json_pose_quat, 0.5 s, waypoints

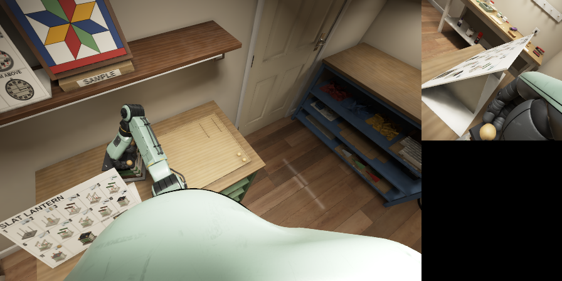R 578 219 190, 0 0 -100, -37 93 0, 25, tips 19 34 149, 30 78 150, 8 78 150, -13 48 80. Base. Camera 96 -23 936, 52 -18 -83, -33 -95 0
{"arm": {"position": [0.578, 0.219, 0.190], "rotation": [0.001, -0.190, 0.982, 0.001], "gripper": 0.025, "thumb": [0.019, 0.034, 0.149], "index": [0.030, 0.078, 0.150], "middle": [0.008, 0.078, 0.150], "ring": [-0.013, 0.048, 0.080]}, "base": [0.000, 0.000, 0.000]}

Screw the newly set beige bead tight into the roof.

{"arm": {"position": [0.579, 0.219, 0.189], "rotation": [0.000, -0.114, 0.993, 0.001], "gripper": 0.015, "thumb": [0.020, 0.041, 0.148], "index": [0.030, 0.074, 0.150], "middle": [0.008, 0.073, 0.149], "ring": [-0.013, 0.048, 0.079]}}
